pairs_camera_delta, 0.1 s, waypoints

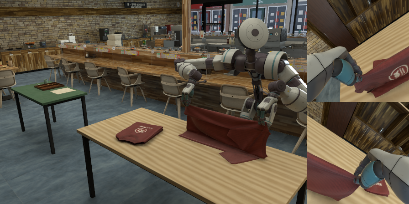R 273 17 2079, -2 97 25, -71 16 -68, 0, tips 22 47 153, 29 64 155, 4 58 153. L 703 130 1676, -2 97 25, 72 -16 68, 0, tips 21 -46 154, 30 -64 155, 6 -62 154. Base. Camera 909, -4 -95 -30

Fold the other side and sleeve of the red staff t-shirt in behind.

R: position x=-1 y=+12 z=+2 rotation rx=+0.2 ry=+0.0 rz=+0.0 grip=+1 thumb thumb_x=+5 thumb_y=+37 thumb_z=-17 index index_x=+0 index_y=-24 index_z=-12 middle middle_x=+3 middle_y=-10 middle_z=-6 | L: position x=-1 y=+11 z=+1 rotation rx=+0.1 ry=+0.2 rz=-0.2 grip=+1 thumb thumb_x=+5 thumb_y=-40 thumb_z=-19 index index_x=-2 index_y=+26 index_z=-13 middle middle_x=+1 middle_y=+10 middle_z=-6 | base forward=+0 left=+0 turn_left=+0.0
